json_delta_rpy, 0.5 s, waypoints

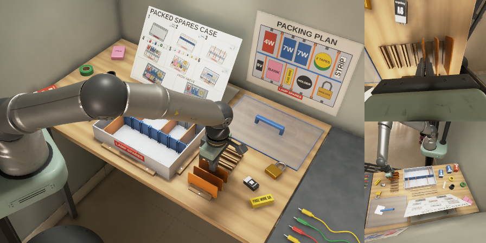R 525 -303 62, 0 0 -100, -93 -36 0, 2. Base. Camera -4 -884 1016, 41 59 -70, 83 -56 1

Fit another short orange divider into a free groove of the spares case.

{"arm": {"position": {"x": -20.7, "y": 42.4, "z": 70.7}, "rotation": {"roll": -0.3, "pitch": 0.2, "yaw": -13.2}, "grip": 0.00}}
